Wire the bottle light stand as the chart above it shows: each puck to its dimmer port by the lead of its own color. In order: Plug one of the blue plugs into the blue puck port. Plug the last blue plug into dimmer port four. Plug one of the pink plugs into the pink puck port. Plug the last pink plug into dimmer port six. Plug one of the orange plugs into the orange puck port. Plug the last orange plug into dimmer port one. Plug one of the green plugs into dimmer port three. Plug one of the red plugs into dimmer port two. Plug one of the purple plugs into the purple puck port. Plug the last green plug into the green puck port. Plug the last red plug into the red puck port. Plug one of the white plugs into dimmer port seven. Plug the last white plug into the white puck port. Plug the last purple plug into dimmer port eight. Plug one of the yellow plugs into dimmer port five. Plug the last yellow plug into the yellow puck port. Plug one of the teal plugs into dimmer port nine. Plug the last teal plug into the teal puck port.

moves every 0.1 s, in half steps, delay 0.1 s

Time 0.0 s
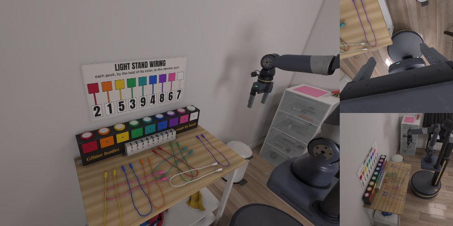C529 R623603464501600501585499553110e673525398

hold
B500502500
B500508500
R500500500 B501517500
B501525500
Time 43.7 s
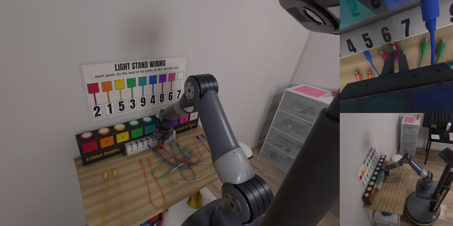C529 R496674459490598517585500553012e530557395

hold
R498500502
R495502507
R493502509
R495500509
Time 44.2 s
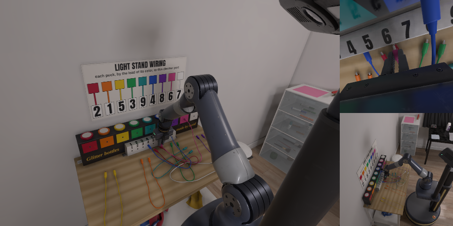C529 R495675460490598517585500553012e529558396

R495498509
R493496509
R494500513
R492498513
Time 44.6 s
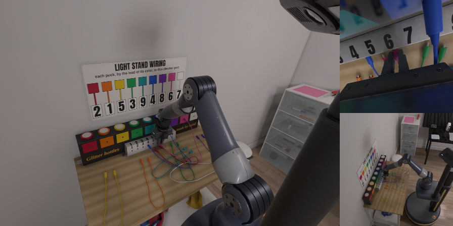C529 R494675462490598516585500553012e529559397

R490500516
R490500518
R492500515
R495500509
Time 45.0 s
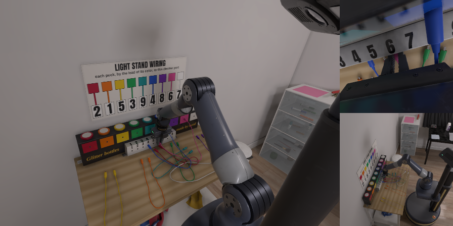C529 R493675463490598516585500553012e528561398

R499500504
R502500498
R504500497
hold
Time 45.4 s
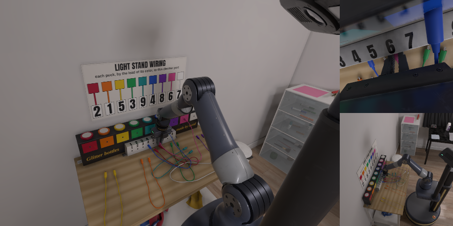C529 R493675463490598517585500553012e528560397

hold
R502500498500502500511
hold
R502498498500500500500
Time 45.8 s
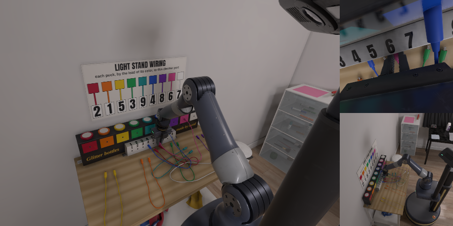C529 R493675463489598517585500553018e528560397

hold
R504488497
R505474493
R499458480500502500507
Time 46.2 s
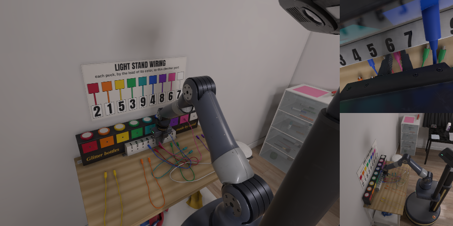C529 R494673463490598517585500553023e529559397

R490450461500506500500
R479452438500514500500
R467458416500524500500
R462474409500528500500
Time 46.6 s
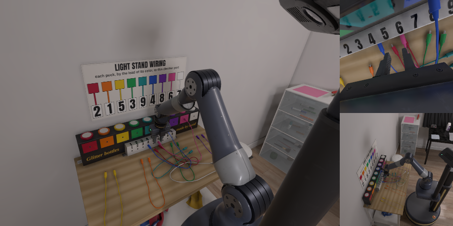C529 R490663452491598518589500546030e529551389

R461488413500528500500
R469508430500524500500
R478528449500518500500
R490540471500510502500
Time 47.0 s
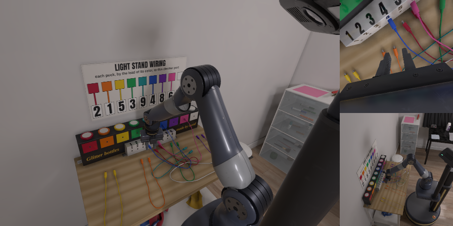C529 R482663435495598520596499528030e525545378

R496542488
R502530498
R502514500
hold
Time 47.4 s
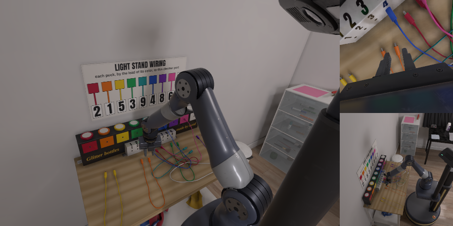C529 R481671433495598520597500525030e521549379

hold
R502508500
R502520500500498500500
R502530500
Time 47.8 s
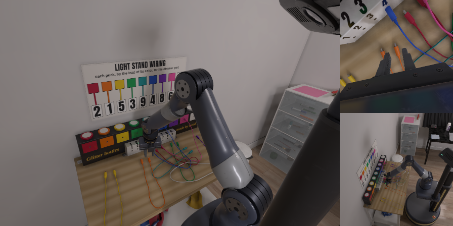C529 R481672433494598520597500525030e520549380

R500536498500498500500
R500532498500498500500
R502522500
R502512500
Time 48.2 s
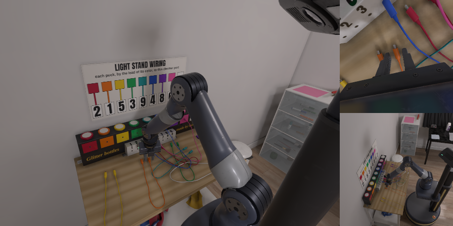C529 R481679432494598520596500527030e518553383

hold
hold
R502498500500500500470
hold
hold
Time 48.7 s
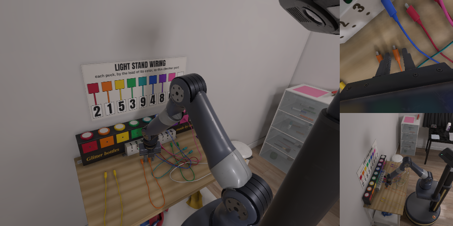C529 R481681432494598520596500527029e517554384

hold
hold
hold
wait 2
R504484497
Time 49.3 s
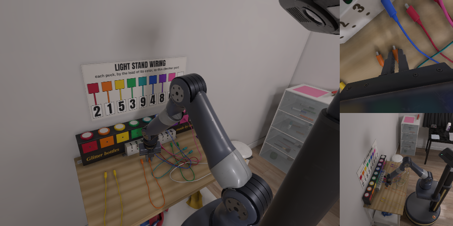C529 R481681433494598520596500527011e517554384

R503466495
R497444492500498500500
R484432490500494500500
R460430488500490500500
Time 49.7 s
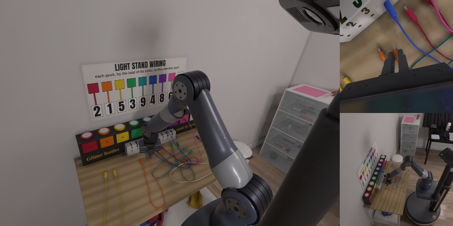C529 R481674432494598520596500527011e519550380

R435434485500486500500
R415442484500484500500
R403448486500482502500
R401456484500480502500
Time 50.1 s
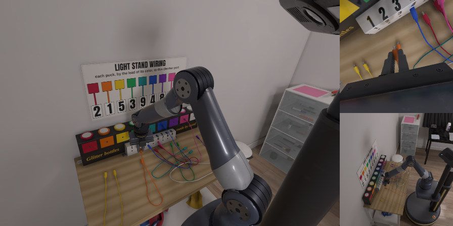C529 R467659429493598520593500537011e518547374

R397456485500480502500
R401462488500484500500
R404470492500486500500
R419490500500490502500
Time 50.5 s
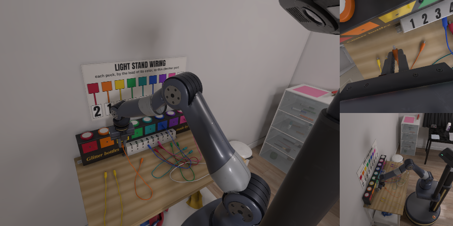C529 R444650426490598519587500549011e510551371

R441508509500494502500
R464522514
R484526513
R497514509
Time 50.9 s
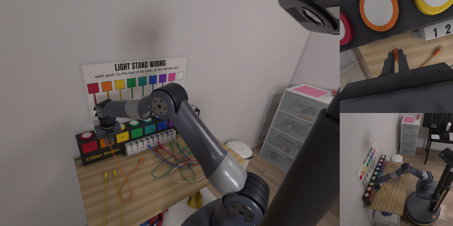C529 R430651428489598518584500554011e502561374

hold
hold
hold
R499502504
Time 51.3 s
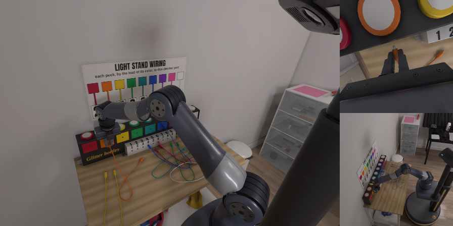C529 R429653429488598518584500554011e501562375

R497504509
R497502509
R495498509
R496498511
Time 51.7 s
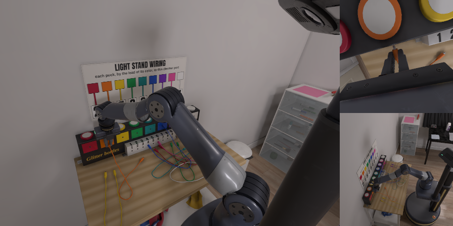C529 R428654430489598518584500554011e500564376

R496498511
R494498511
R494498513
R490498516
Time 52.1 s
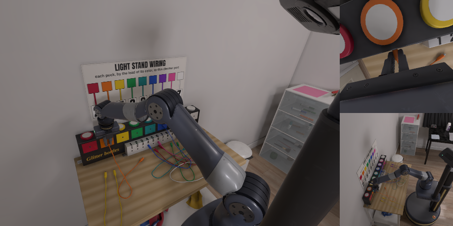C529 R427654432489598518585500553011e499566377

R490498518
R492498513
hold
R499498504
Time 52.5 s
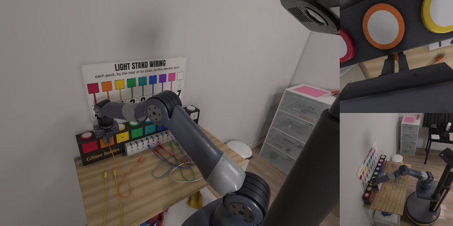C529 R427654433490598517584500553011e498568378

R502498498
R504498497
R504498497
hold
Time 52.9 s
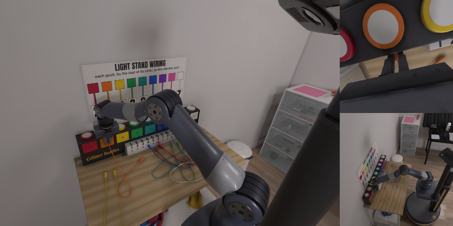C529 R427654433489598518584500554011e499567377

hold
hold
R504498497500500500512
hold
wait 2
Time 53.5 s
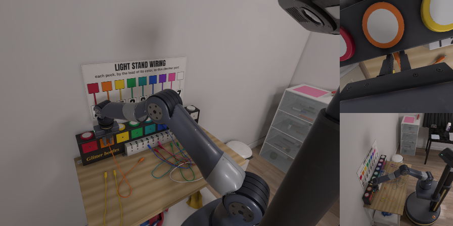C529 R427654433489598518584500554022e499567377

R502496500
R504482497
R509470495500502500507
R525468494500506500500
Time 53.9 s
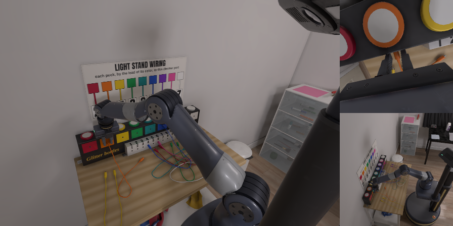C529 R427653433489598518584500554023e499566377

R544480495500512500496
R566502498500534500500
R583524500500556500504
R589536501500572500500
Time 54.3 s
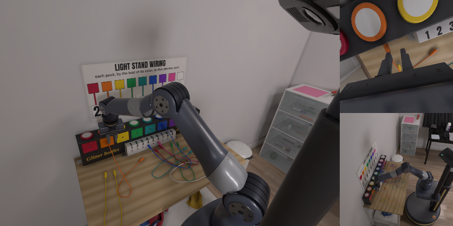C529 R436650432491598520591500542023e504559375

R587538501498578500500
R587542501498582500500
R585544501500578498500
R581544502500568498500
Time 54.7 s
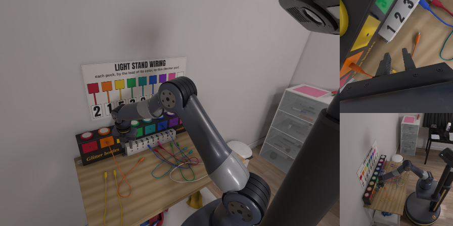C529 R455659432503598521599501485030e509555375

R569544500500552500500
R548540499500532500500
R524530498
R512516500
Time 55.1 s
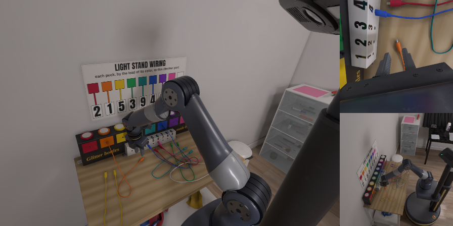C529 R469669432511598518585500448030e511556379

hold
hold
hold
R502508500
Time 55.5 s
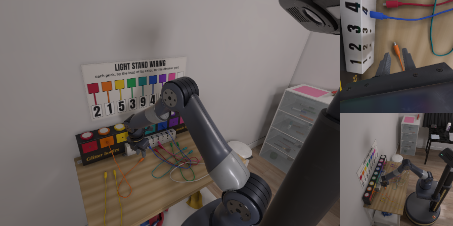C529 R470671432511598518585500448030e511556380

R502518502500498500500
R502530502500496500500
R502536502
R502532502500498500500
